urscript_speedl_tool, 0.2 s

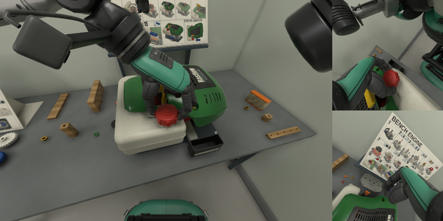R -61 35 398, -1 100 1, -18 -2 98, 0, tips 14 37 121, 24 48 125, 5 49 125, -10 42 58, -22 41 53. L 6 195 169, 0 100 3, -99 0 10, 47, tips 16 -11 124, 24 -73 125, 6 -74 125, -10 -43 56, -22 -41 51. Base. Head 0 35. Camera 449, 0 75 67, 100 0 0

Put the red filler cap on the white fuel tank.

speedl(in_tool([0.000, 0.000, 0.000, 0.00, 0.00, 0.00]), a=5) # right
rq_move(254) # right
set_thumb([0.016, 0.106, -0.060]) # right
set_index([-0.019, -0.054, -0.031]) # right
set_middle([-0.004, -0.055, -0.034]) # right
set_ring([0.000, 0.007, -0.006]) # right
set_little([-0.002, 0.008, -0.008]) # right
speedl(in_tool([0.001, 0.000, 0.023, 0.00, 0.00, 0.00]), a=5) # left
rq_move(169) # left
set_thumb([0.000, 0.000, 0.000]) # left
set_index([0.000, 0.000, 0.000]) # left
set_middle([0.000, 0.000, 0.000]) # left
set_ring([0.000, 0.000, 0.000]) # left
set_little([0.000, 0.000, 0.000]) # left
set_base([0.000, 0.000, 0.00])
set_head([0.00, 0.00])
